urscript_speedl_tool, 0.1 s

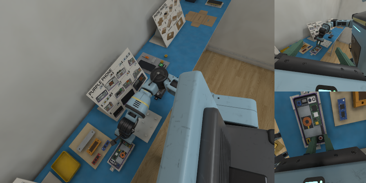R -171 878 145, -23 95 -22, -84 -8 54, 26. L -159 572 -273, 1 16 99, 99 15 -4, 110. Base. Camera 1760, -9 87 49, 100 10 0

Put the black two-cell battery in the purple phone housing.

speedl(in_tool([0.034, 0.009, -0.111, 0.00, 0.00, 0.00]), a=5) # right
rq_move(195) # right
speedl(in_tool([0.000, 0.000, 0.000, 0.00, 0.00, 0.00]), a=5) # left
rq_move(0) # left
set_base([0.000, 0.000, 0.00])
